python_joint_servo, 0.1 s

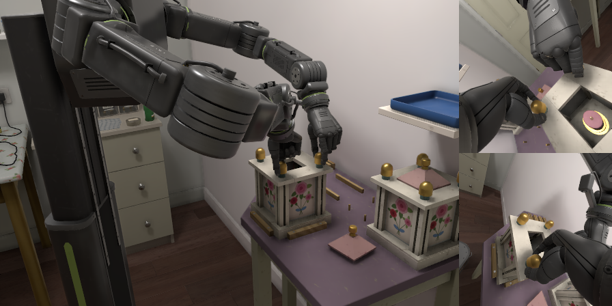R joints 69 45 -97 120 60 -44 9, 391 -40 175, -1 -3 -100, 31 95 -3, 13, tips 13 22 104, 13 59 105, 5 36 58, -8 33 52, -18 33 47. L joints 70 33 -92 97 76 -45 -8, 488 11 176, 0 3 -100, -31 95 3, 12, tips 13 -23 104, 13 -60 105, 5 -36 56, -8 -33 51, -18 -33 46. Torso joints 850. Base. Camera 352 -877 555, -8 92 -37, 100 6 -6
right.servo_j([1.203, 0.778, -1.691, 2.099, 1.048, -0.772, 0.165])
right.gripper.move(0.013)
right.move_thumb(0.013, 0.022, 0.104)
right.move_index(0.013, 0.059, 0.105)
right.move_middle(0.005, 0.036, 0.058)
right.move_ring(-0.008, 0.033, 0.052)
right.move_little(-0.018, 0.033, 0.047)
left.servo_j([1.227, 0.572, -1.604, 1.695, 1.323, -0.777, -0.135])
left.gripper.move(0.012)
left.move_thumb(0.013, -0.023, 0.104)
left.move_index(0.013, -0.060, 0.105)
left.move_middle(0.005, -0.036, 0.056)
left.move_ring(-0.008, -0.033, 0.051)
left.move_little(-0.018, -0.033, 0.046)
torso.move(0.850)
base.move(0.000, 0.000, 0.000)

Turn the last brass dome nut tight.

right.servo_j([1.280, 0.689, -1.708, 1.870, 1.728, -0.855, -0.850])
right.move_thumb(0.012, 0.022, 0.104)
right.move_index(0.013, 0.058, 0.105)
right.move_ring(-0.008, 0.034, 0.052)
right.move_little(-0.017, 0.033, 0.047)
left.servo_j([1.101, 0.561, -1.509, 1.867, 0.694, -1.023, 0.794])
left.move_index(0.013, -0.058, 0.105)
left.move_middle(0.005, -0.036, 0.057)
left.move_ring(-0.008, -0.034, 0.050)
left.move_little(-0.017, -0.033, 0.046)
